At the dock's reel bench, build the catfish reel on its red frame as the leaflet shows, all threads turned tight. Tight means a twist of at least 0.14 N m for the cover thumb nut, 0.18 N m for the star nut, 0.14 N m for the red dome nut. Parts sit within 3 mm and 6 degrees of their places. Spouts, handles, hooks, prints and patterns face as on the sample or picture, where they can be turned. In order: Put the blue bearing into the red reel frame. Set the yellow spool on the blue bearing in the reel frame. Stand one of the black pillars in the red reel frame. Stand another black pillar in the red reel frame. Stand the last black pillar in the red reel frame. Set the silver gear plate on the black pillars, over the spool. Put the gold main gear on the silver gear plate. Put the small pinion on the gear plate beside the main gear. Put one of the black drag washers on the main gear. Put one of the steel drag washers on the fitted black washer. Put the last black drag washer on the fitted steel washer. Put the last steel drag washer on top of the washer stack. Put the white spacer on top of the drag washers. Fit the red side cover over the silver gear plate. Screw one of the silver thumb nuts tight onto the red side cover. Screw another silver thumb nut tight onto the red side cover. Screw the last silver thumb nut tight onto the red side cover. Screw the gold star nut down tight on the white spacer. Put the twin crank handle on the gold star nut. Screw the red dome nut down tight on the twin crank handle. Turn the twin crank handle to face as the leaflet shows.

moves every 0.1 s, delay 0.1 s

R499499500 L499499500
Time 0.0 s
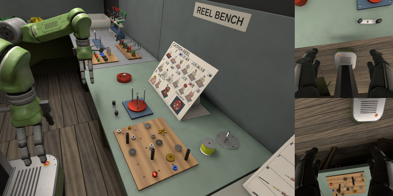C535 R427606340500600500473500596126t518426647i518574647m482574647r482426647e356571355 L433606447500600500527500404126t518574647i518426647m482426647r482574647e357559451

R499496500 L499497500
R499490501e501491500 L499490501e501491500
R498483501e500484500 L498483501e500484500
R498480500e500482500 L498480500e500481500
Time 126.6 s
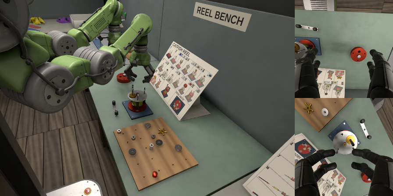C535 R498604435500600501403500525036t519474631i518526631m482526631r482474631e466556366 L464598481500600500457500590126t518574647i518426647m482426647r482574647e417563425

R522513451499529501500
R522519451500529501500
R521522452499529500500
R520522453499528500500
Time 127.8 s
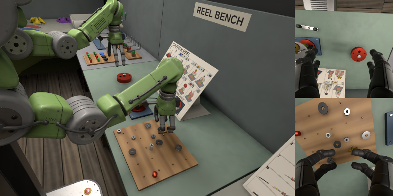C535 R524627378500600500489500599036t519474631i518526631m482526631r482474631e464578331 L464598481500600500457500590126t518574647i518426647m482426647r482574647e418563425

R502511491
hold
R499500499499500500500
hold
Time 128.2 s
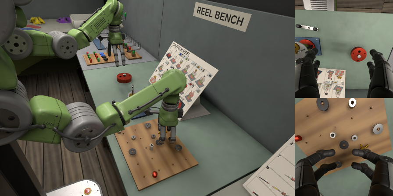C535 R526633373500600500499500600036t519474631i518526631m482526631r482474631e463580329 L464598481500600500457500590126t518574647i518426647m482426647r482574647e418563425

hold
hold
hold
R500508500e501509500
R499518500e500511500
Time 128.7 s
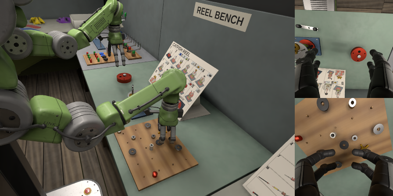C535 R526633373500600500499500600036t519474631i518526631m482526631r482474631e463580329 L464598481500600500457500590126t518574647i518426647m482426647r482574647e418563425

R499522500
R500520500
R499516499
R499511499
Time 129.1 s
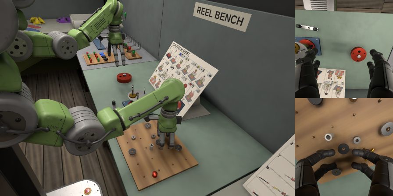C535 R526642373500600499499501600036t519474631i518526631m482526631r482474631e463584329 L464598481500600500457500590126t518574647i518426647m482426647r482574647e418563425

R499505499
R499501499
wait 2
Rt500507500i500495500m500495500r500505500
R500500499500501500500
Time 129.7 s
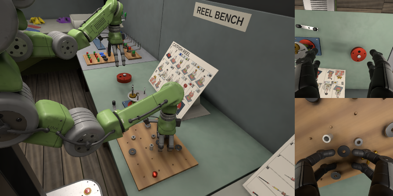C535 R526644373500600499499501600036t519474631i518526631m482526631r482474631e463585329 L464598481500600500457500590126t518574647i518426647m482426647r482574647e418563425

Ri500495500m500495500r500505500
R499499499501499500500i500495500m500495500r500505500
Rt500496500i500499500m500495500r500505500
Rt500498499i500497498m500498499r500502499
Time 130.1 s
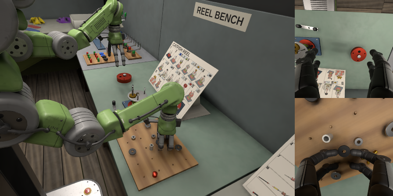C535 R526644373500600500499500600025t519480631i518521631m482520631r482479631e463585329 L464598481500600500457500590126t518574647i518426647m482426647r482574647e418563425

R500500499t500501498i500495497m500497498r500503498
Rt500505498i500492497m500495497r500505497
Rm500495498r500505498
R499498499t500505499m500496499r500504499
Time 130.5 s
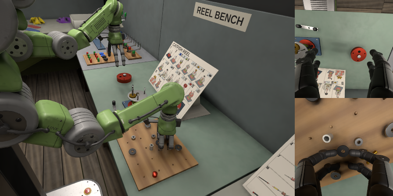C535 R526644373500600500498500600024t519479630i518518630m482516629r482484629e463585329 L464598481500600500457500590126t518574647i518426647m482426647r482574647e418563425

R499494499i500493498
R500487500i500493497
R499476500m500499500
R498466501500498500500
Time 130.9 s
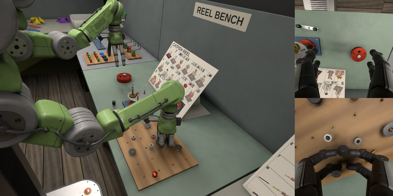C535 R526642373500600500498500600023t519479631i518518631m482512628r482487628e463584329 L464598481500600500457500590126t518574647i518426647m482426647r482574647e418563425

R494461509500489500500
R491461519499477500500
R487469527499469500500
R484477531500465501500i500494497m500501500
